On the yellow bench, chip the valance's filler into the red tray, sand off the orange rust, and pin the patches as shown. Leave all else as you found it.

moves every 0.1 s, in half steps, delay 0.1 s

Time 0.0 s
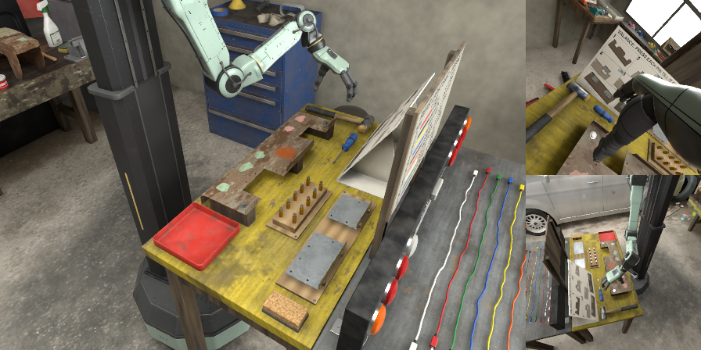C539 R561656569500600500589500454115t519487648i527625649m505626650r484626645e467624528

hold
E510501
E536504
E568507
E595510
E605511
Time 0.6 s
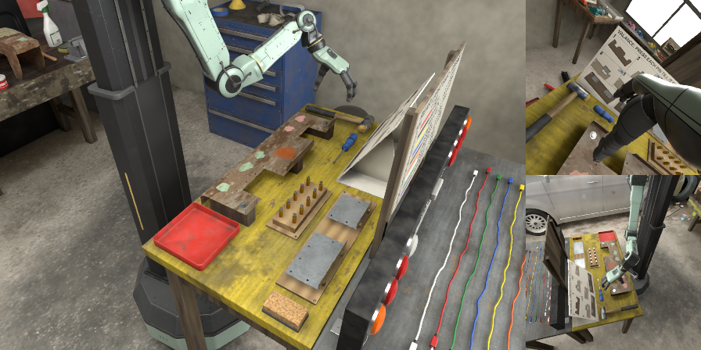C539 R561656569500600500589500454115t519487648i527625649m505626650r484626645e468624528

E595511
E565507
hold
hold
hold
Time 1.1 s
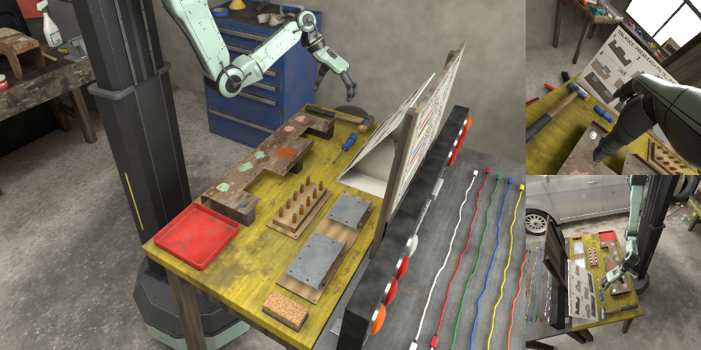C539 R561656569500600500589500454115t519487648i527625649m505626650r484626645e467624528

hold
hold
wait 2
B495500500
B483500500
B469500500
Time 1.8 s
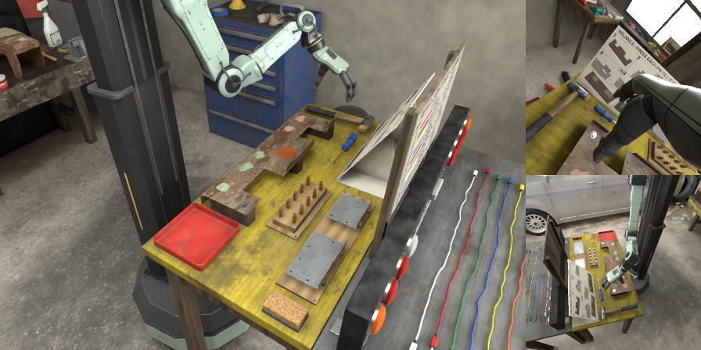C539 R560656569500600500589500454115t519487648i527625649m505626650r484626645e467624528

B459500500
B455500500
B457500500
B466500499
B479500499
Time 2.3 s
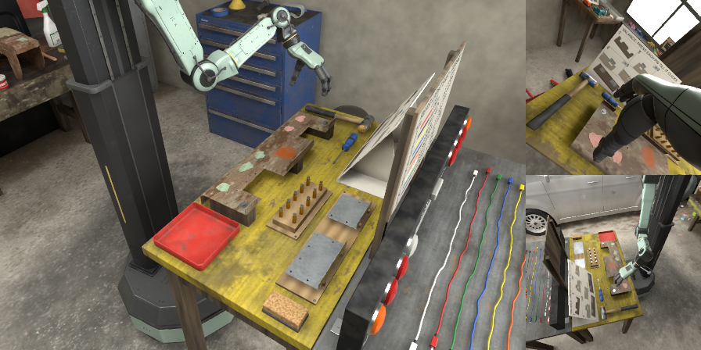C539 R539655580500600500589500454115t519487648i527625649m505626650r484626645e448624538

hold
B499500495
B498500487
B494500480
R496498500 B492500473
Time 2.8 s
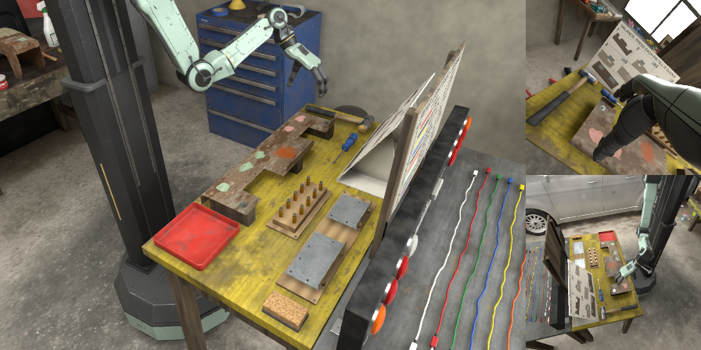C539 R538656577500600500588500452115t519487648i527625649m505626650r484626645e443624540

B491500466
B489500459
B488501454
R502500498 B487501449
B485501445
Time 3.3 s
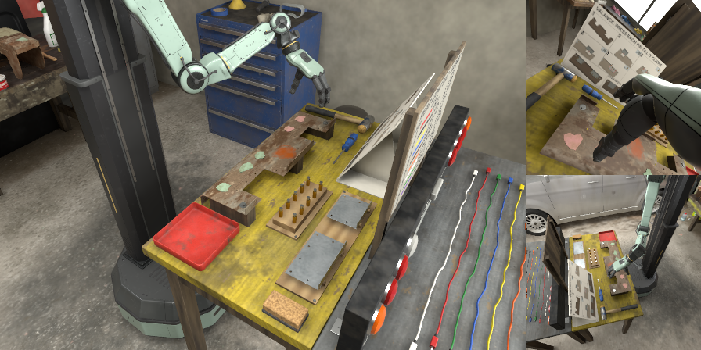C539 R539656559500600500579500439115t519487648i527625649m505626650r484626645e439624536

B483501442
R498498501 B483501438
B483501436
B482501435
B481501435
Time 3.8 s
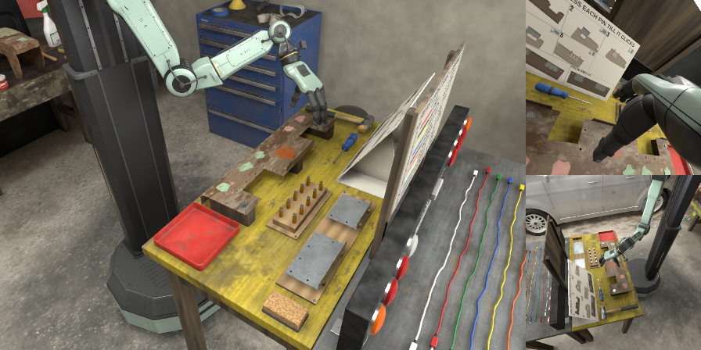C539 R534656530500600500563500422115t519487648i527625649m505626650r484626645e432624531

R498500501 B482501435
B482501435
B483501437
B484501440
B485501444
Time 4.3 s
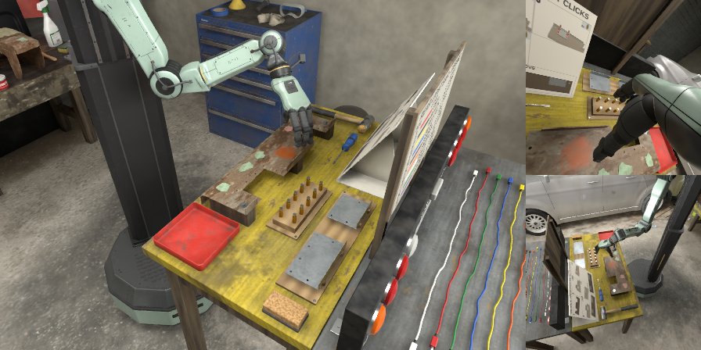C539 R522656501500600500541500409115t519487648i527625649m505626650r484626645e424624528

B485501448
B487501453
B489501459
B490501465
B492501471
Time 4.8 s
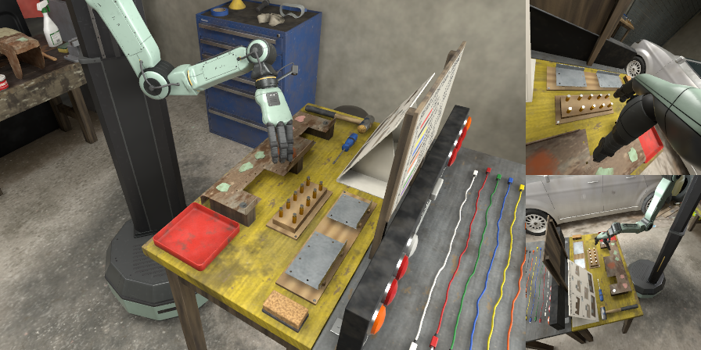C539 R508656483500600500524500403115t519487648i527625649m505626650r484626645e417624527

R502500501 B494500478
B496500485
R500500503 B498500492
B497500498
B492500505
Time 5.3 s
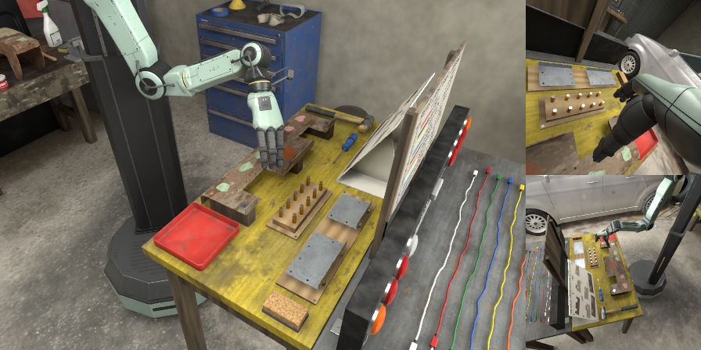C539 R503656478500600500518500402115t519487648i527625649m505626650r484626645e414624528

B484500511
B475500517
B467500523
R501498506 B460499528
B454499532
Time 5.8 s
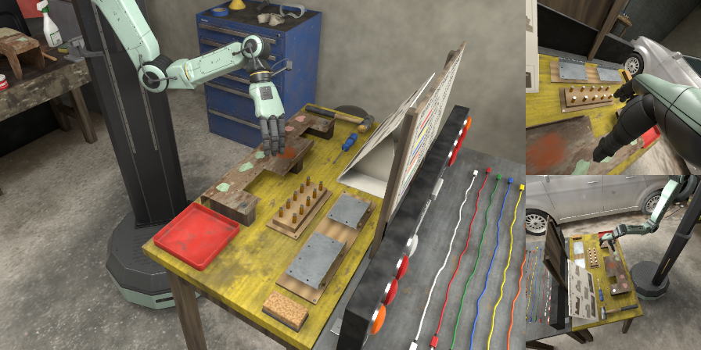C539 R505656497500600500523500403115t519487648i527625649m505626650r484626645e413624540

R500498503 B449499533
B445498536
B441498538
B440498537
B440498538
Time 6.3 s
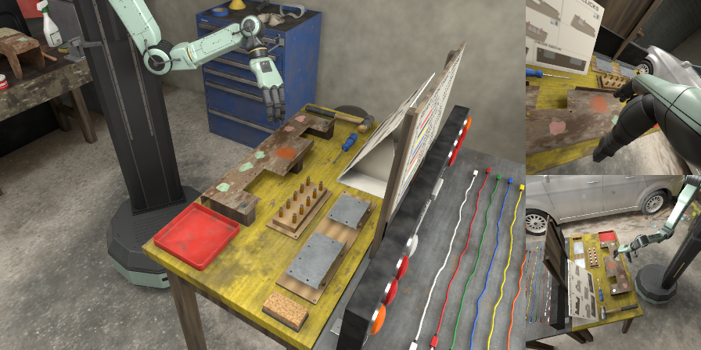C539 R505656545500600500536500407115t519487648i527625649m505626650r484626645e408624573

B441498538
B443498536
B447498534
B451498531
B457499527
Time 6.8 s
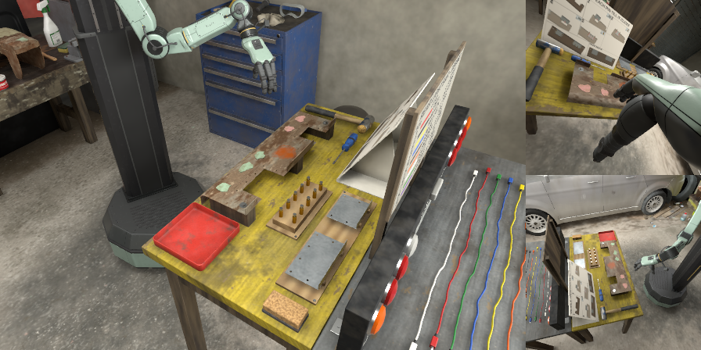C539 R497656594500600500549500413115t519487648i527625649m505626650r484626645e398624609

B464499522
R501502494 B472499518
B480499512
R501502494 B488499506
hold
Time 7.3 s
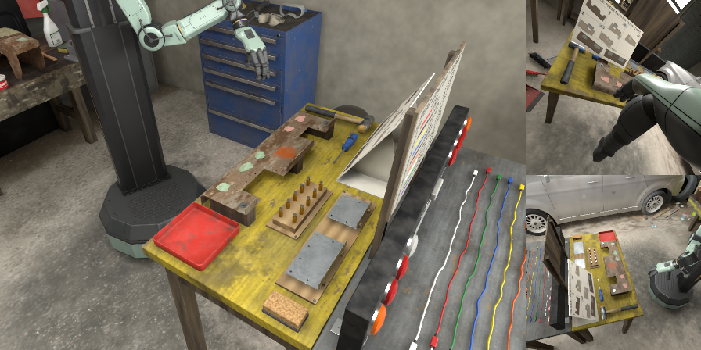C539 R490656619500600500555500417115t519487648i527625649m505626650r484626645e389624628

hold
hold
hold
hold
R508492505499494503500i500499500m500499500r500499500 B500500500
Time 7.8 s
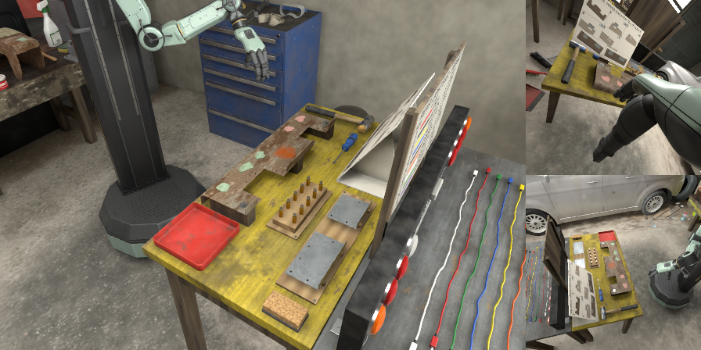C539 R490656618500600500555500417115t519487648i527625649m505626650r484626645e388624629

R518484505502486506500t500502501m500498500r500498500
R529476508504478510500t500503501i500498500m500499500
R535470511503472512500t500508502i500496501m500497500r500497500
R537468510503468512500t500502501i500498501
R537466510505468511500t500503501i500495501r500497500
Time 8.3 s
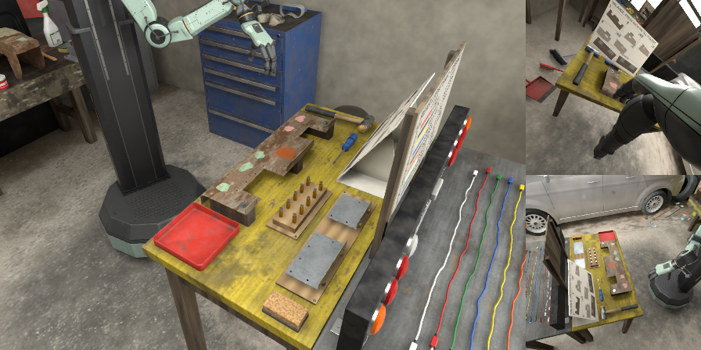C539 R497650621491600501570507429110t520493649i527621650m505623650r484623645e396621629

R536466508504468510500t500499500i500499500m500499500r500499500
R537466505503468508500t500502500r500497500
R538466504503468505500t500509502i500497501m500497500
R538466504503468505500t500501500i500498500r500497500
R537464502502468503500i500499500m500499500r500498500
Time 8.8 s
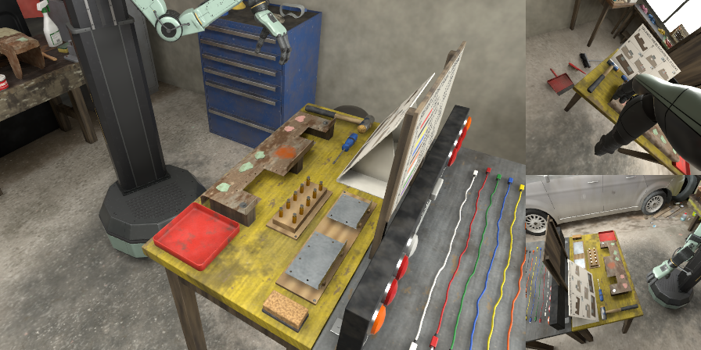C539 R507641622483598500588515454103t520497650i527618651m505620650r484619645e408615628

R536464501502468503500t500503500i500498500m500499500r500497500
R536466501501466502500t500497499i500501499m500498500r500499500
R537466498503466501500t500501499i500498499m500495500r500496500
R537466498502468499500t500500499i500497499m500495500
R537466498501468497500t500503499i500495500m500495500r500496500
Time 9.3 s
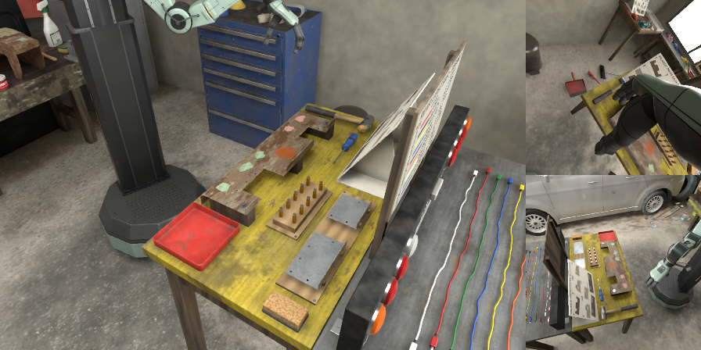C539 R517631622480598495597519485100t520496649i527616650m505616650r484615645e420606625

R537466495501468497500t500504500m500496500
R536464493501466494500t500506501i500495501r500497500
R535464492501466494500t500501500i500498500r500499500
R536466489500468493500t500503500i500497500m500496500r500496500
R537464491499468491500t500504500m500498500r500497500
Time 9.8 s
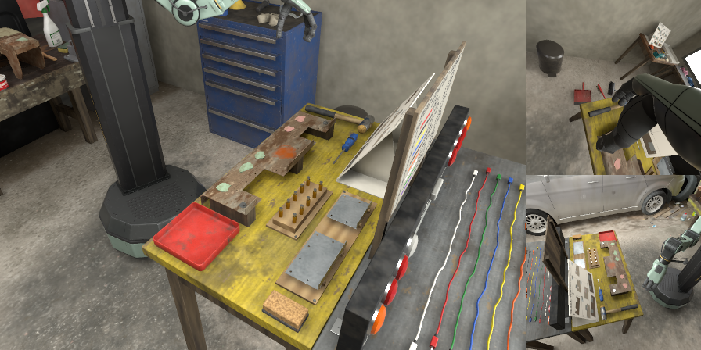C539 R528621620486598489597515518089t520502649i527609650m505612650r484612645e429598621

R534464490499468491500t500499500r500499500
R536464489498470489500t500501500i500498500m500497500r500498500
R535466487498470489500t500501500i500499500m500499500r500496500
R534466486499470487500t500511500i500494500m500497500
R535464485498470485500t500500499i500498500m500498500r500498500
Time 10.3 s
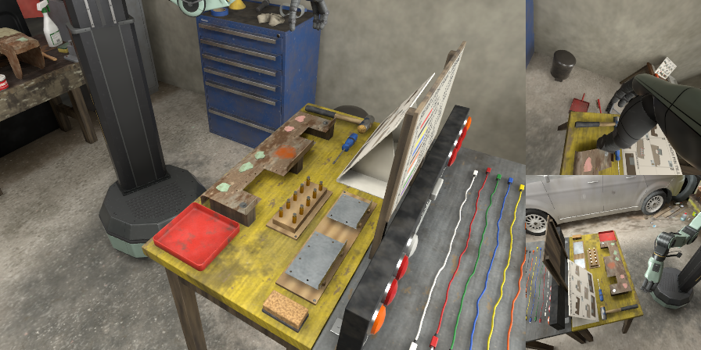C539 R539612617499599485588508546084t520504649i527607650m505608650r484607645e436588616

R535464485498470485500t500501500i500497500m500495500r500498500
R534464483498470485500t500502500i500497500m500495500r500496500
R531466482496472483500t500507500m500499500
R531466482495472482500t500514500i500493500m500499500r500496500
R530466481495472482500t500499500i500498500m500497500
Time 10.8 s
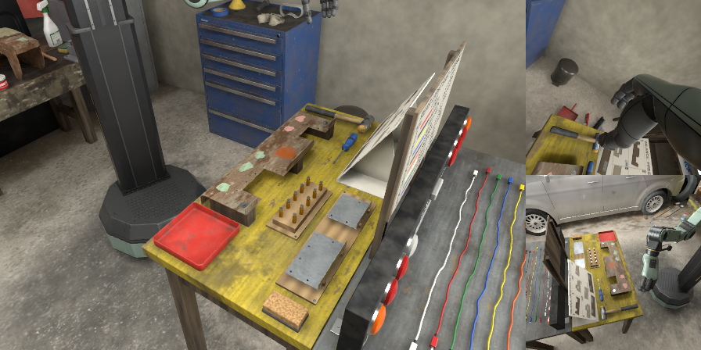C539 R549602613518597484572498570071t520512649i527601650m505603650r484602645e441579610

R530466483497474481500t500499500i500498500m500495500r500498500
R524474485496480483500t500497500
R516482488497488488500
R507490496498494494500
R502496499
